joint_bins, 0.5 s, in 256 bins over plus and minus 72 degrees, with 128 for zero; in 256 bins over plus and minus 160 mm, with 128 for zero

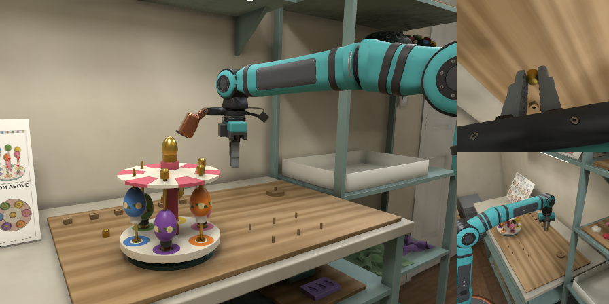R joints -30 10 84 -1 86 -58, 670 355 137, 1 -1 -100, -100 2 -1, 15. Base. Camera -261 583 318, 96 -22 -16, -22 -98 1

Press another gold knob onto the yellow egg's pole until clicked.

109 125 125 127 135 148 0 128 128 128
